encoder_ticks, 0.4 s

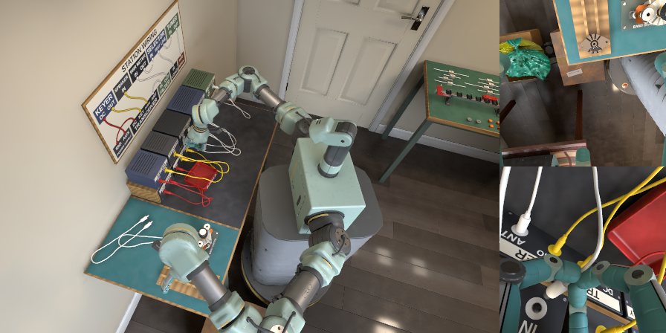R joints 94 60 -92 114 113 -105 13, 489 -330 107, 21 -7 -98, 27 96 -2, 0, tips 0 -10 132, -2 1 132, -12 1 132. L joints 120 49 -93 97 -118 136 -89, 458 281 310, 0 0 -100, 0 -100 0, 142, tips 0 82 147, 71 -41 147, -71 -41 147. Torso joints 262. Base. Camera 352 508 1190, -8 -55 -83, -100 6 5
3118,2733,997,3346,3330,858,2191,0,0,-10,132,-2,1,132,-12,1,132,3418,2601,991,3155,706,3593,1033,142,0,82,147,71,-41,147,-71,-41,147,262,0,0,2048

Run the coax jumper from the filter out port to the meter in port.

3121,2734,998,3344,3335,855,2189,0,0,-4,128,-10,-6,123,1,0,125,3418,2601,991,3156,706,3593,1033,142,0,82,147,71,-41,147,-71,-41,147,262,0,0,2048
